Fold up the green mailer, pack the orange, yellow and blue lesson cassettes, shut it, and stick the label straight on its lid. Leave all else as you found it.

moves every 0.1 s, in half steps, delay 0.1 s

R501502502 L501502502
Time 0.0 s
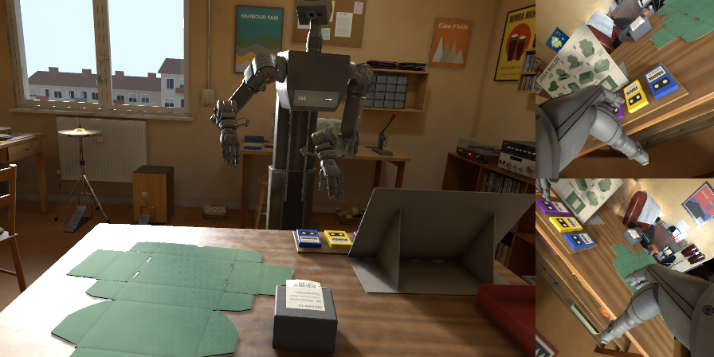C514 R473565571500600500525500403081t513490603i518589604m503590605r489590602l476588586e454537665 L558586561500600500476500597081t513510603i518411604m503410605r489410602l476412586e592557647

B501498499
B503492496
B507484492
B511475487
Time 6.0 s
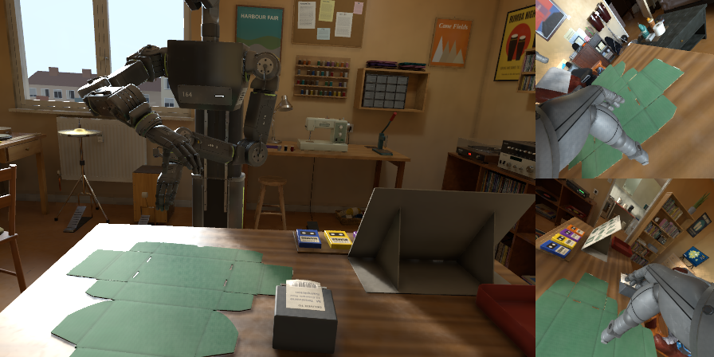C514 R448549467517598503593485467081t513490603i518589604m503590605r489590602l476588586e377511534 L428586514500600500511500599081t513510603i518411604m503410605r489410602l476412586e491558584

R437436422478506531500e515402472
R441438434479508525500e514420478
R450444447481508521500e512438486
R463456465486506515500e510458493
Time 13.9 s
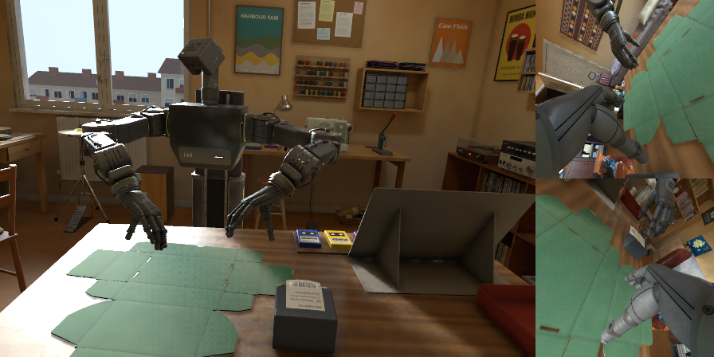C514 R432588449494599485593500463081t513490603i518589604m503590605r489590602l476588586e378541528 L495578440493593465596516525081t513510603i518411604m503410605r489410602l476412586e549540530

hold
R503500505 Li499500500m500508500r500503501
Li497500500m500529494r500520500l501510505
Li496500500m501547476r501549484l504536503
Li496500500m502542464r502551462l506553484
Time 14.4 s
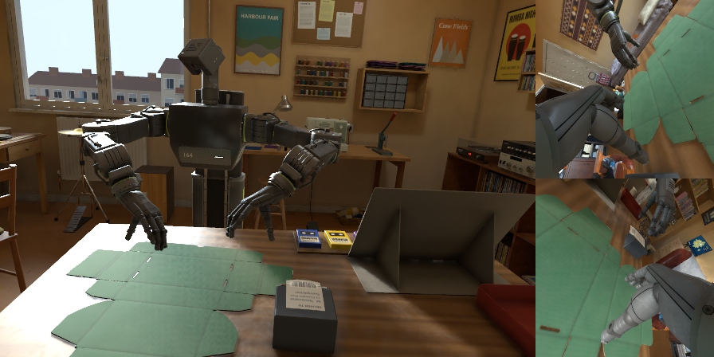C514 R432589448494599485593500463081t513490603i518589604m503590605r489590602l476588586e378541528 L495578440493593465596516525081t513510603i517411604m503421605r490416603l477414587e549540530

Lm502524467r502534457l505543462
Ll502519464
Lm500502493l500502480
Lm500500495l500499493
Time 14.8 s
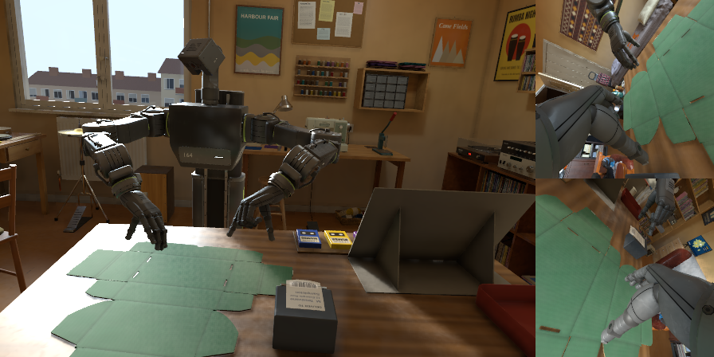C514 R433588449494599485593500463081t513490603i518589604m503590605r489590602l476588586e378541528 L495578440493593465596516525060t513511603i513412604m505463566r492467560l482468555e549540530

Lr500499496l500500496
Ri499500500m500492500r500497501 Lr500499497
Ri497500500m500471494r500480500l501490505 Lr500500499
Ri496500500m501453476r501451484l504464503 Lr500500499
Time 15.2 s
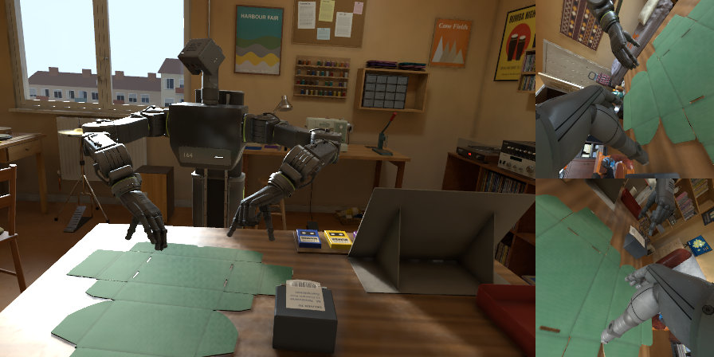C514 R433588449494599485593500463081t513490603i517589604m503585605r490588603l476588586e378541528 L495578440493593465596516525060t513511603i513412604m505463562r492466556l482467550e549540530

Ri496500500m502458464r502449462l506447484
Rm502476467r502467457l505457462
Rr501490471l502481462
Rm500498493
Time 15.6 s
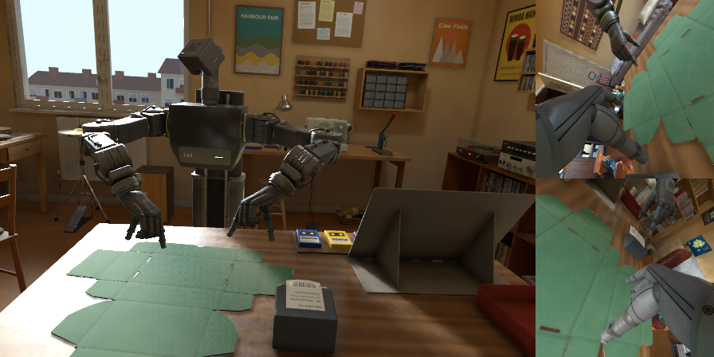C514 R433589449494599485593500463061t513490603i513588604m505537569r491534564l482532564e378541528 L495578440493593465596516525060t513511603i513412604m505463562r492467555l482467550e549540530

Rm500500495
R502506506t500503501i500496501r500500496l500500498 L502506503t500496501i500504501
R502522506t500508501i500491498 L502520503499498498500t500492501i500509498
R502542506t500511497i500488492 L502538503t500489497i500512492
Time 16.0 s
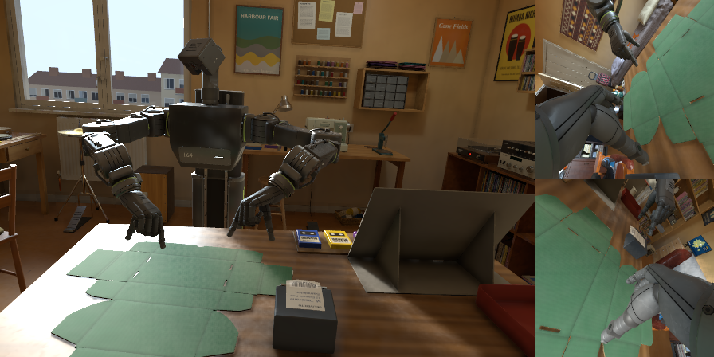C514 R433589449494599485593500463057t513491604i513584605m505537563r491533557l482533551e378542528 L495579440493593465596516525057t513509604i513416605m505463562r492467555l482467550e549540530

R503560505498498501500t500512492i500490489 L502556503496498498500t500488491i500510490
R503574505t500511488i500492488 L501566502495498496500t500488487i500508488
R503580505t500508490i500497494 L501570502495498496500t500493491i500503494
R503582508t500504493i500497496 L501570502495498496500t500496494i500503496
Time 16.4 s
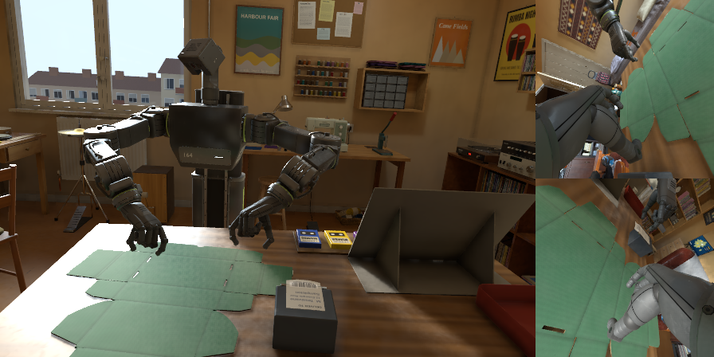C514 R433599449494599485593500464035t513506595i513570594m505537562r491533555l482533550e380548528 L495587440495593463596515525034t513493595i513430594m505463562r492467555l482467550e548544530

R501576509t500502499i500498499l501500499 L502566503495498496500t499498500i500502500
R501566509t500499500i500500499l501500500 L501560504t500501500i500500499
R503556508t500500499 L501550504496498498500t500499500i500501500
R502546506t500501499i500501500 L500540503t501494499i501505499m500500498r500499499l501500499
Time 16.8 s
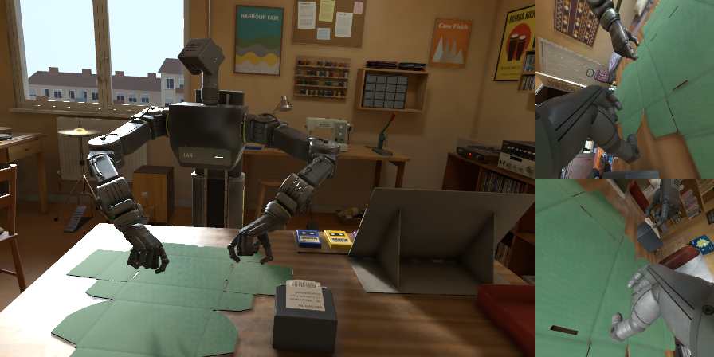C514 R433612449494599485593500464032t513509592i513569591m505537562r491533555l482533550e383555529 L495598440497592461596514526031t513491593i513431592m505463562r492467555l482467550e548549530

R502540506 L502524503t500489498i501510498m500500497r500500497l501500498
R502532506i500499500 Lt500500499i500499500m500501500r500500499l501500500
R501528509 L502502503i499495500m500500502r500500501l500500501
R501522509 Lm500500502
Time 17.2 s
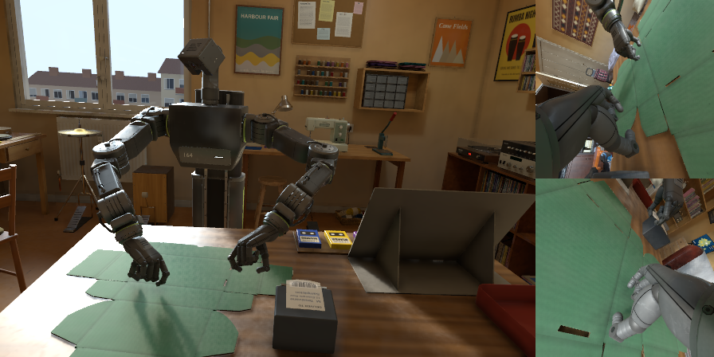C514 R433618449494599485593500465031t513510591i513569591m505537562r491533555l482533550e385558529 L495602440498592460596514526021t513484591i514438591m505463560r492466553l482467549e547551530

R500514507t499500500
L501502502
hold
hold
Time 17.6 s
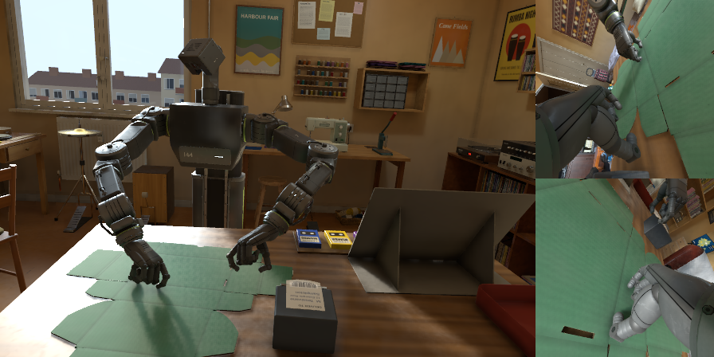C514 R433619449494599484593500464030t512510591i513569591m505537562r491533555l482533550e386559529 L495602440498592460595514526030t513489591i513431591m505463562r492466555l482467550e547551530

hold
R500506507 L503526500
R500496507e503496498 L503548500
R499488506i500499501e499490498 L501570502
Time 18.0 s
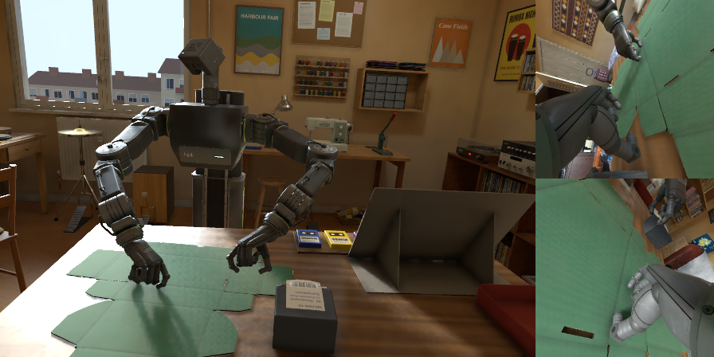C514 R433619449494599485593500464030t512510591i513569591m505537562r491533555l482533550e386559529 L495605440498592460595514526030t513489591i513431591m505463562r492466555l482467550e546553530

R493480505 L501574504
R485476503t501500500i500500501 L499566506
R475480503 L497552507
R470486502 L492534506
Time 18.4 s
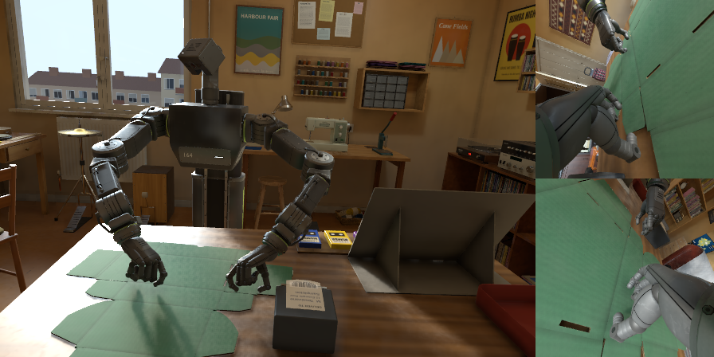C514 R431617448494599485593500464030t513510591i513568592m505537562r491533555l482533550e383556529 L494617440498592460595514526030t513489591i513431591m505463562r492466555l482467550e543559530

R466492500 L489522505e474508487
R464494498i500500499 L483512504
R467496499 L477506506t499500500
R470496499 L469504508
